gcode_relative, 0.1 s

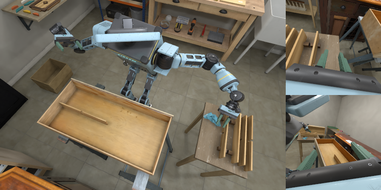R 352 -291 437, 36 93 -7, 85 -29 43, 110. L 240 760 166, 76 -1 -65, -2 -100 0, 34. Base. Camera 786 445 1093, -46 -23 -86, -48 88 2

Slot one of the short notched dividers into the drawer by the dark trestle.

T2 G91 G1 X-10.7 Y20.0 Z-1.1 A-0.4 B-0.2 C1.9 S33.6
